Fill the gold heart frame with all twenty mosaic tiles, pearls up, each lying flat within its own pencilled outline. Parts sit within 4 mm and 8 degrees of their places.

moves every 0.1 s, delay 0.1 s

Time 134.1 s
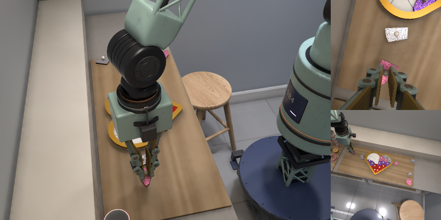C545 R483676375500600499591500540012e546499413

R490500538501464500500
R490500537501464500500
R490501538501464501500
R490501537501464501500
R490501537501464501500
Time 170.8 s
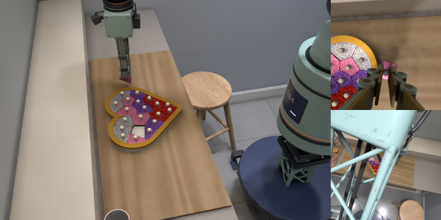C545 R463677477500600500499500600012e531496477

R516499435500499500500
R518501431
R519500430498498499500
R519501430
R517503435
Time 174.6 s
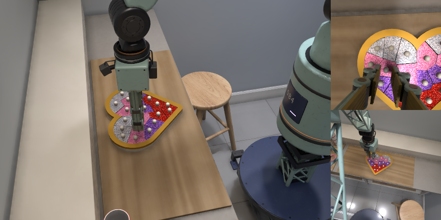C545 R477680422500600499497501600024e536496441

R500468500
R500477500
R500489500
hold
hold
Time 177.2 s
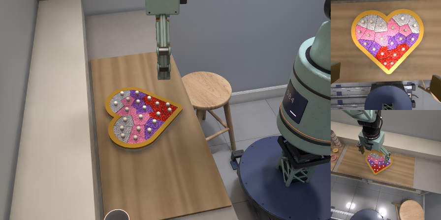C545 R496639442500600500497500600176e575469459

hold
hold
hold
hold
hold
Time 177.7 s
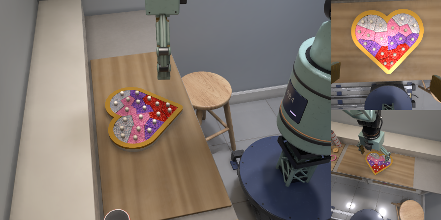C545 R496639442500600500497500600176e575469459

hold
hold
hold
hold
hold
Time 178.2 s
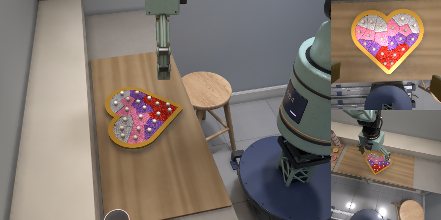C545 R496639442500600500497500600176e575469459

done
